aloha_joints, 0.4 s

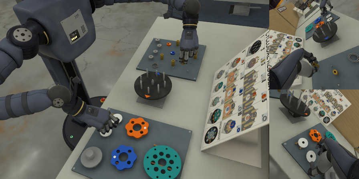R joints 57 82 -64 128 67 -53 26, 449 -285 33, 0 0 -100, 90 43 0, 32, tips 15 15 108, 16 79 109, 6 43 75, -10 40 66, -22 39 60. L joints 77 46 -71 87 100 -67 -33, 581 165 75, 0 0 -100, -35 94 0, 5, tips 15 -38 124, 24 -59 125, 5 -58 125, -10 -41 56, -22 -41 51. Torso joints 644. Base. Camera 830 -571 707, -41 55 -73, 85 51 -9
[1.343, 0.798, -1.245, 1.525, 1.741, -1.167, -0.575, 0.06, 0.015, -0.038, 0.124, 0.024, -0.059, 0.125, 0.005, -0.058, 0.125, -0.010, -0.041, 0.056, -0.022, -0.041, 0.051, 0.990, 1.431, -1.123, 2.234, 1.166, -0.917, 0.446, 0.33, 0.015, 0.015, 0.108, 0.016, 0.079, 0.109, 0.006, 0.043, 0.075, -0.010, 0.040, 0.066, -0.022, 0.039, 0.060, 0.644, 0.000, 0.000, 0.000]

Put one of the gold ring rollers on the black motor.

[1.437, 0.695, -1.255, 1.598, 1.699, -1.176, -0.363, 0.00, 0.017, -0.056, 0.116, 0.022, -0.049, 0.122, 0.005, -0.050, 0.121, -0.010, -0.042, 0.056, -0.021, -0.041, 0.051, 0.988, 1.431, -1.125, 2.235, 1.163, -0.915, 0.448, 0.33, 0.015, 0.014, 0.108, 0.016, 0.079, 0.109, 0.006, 0.044, 0.075, -0.010, 0.041, 0.066, -0.021, 0.039, 0.060, 0.645, 0.000, 0.000, 0.000]
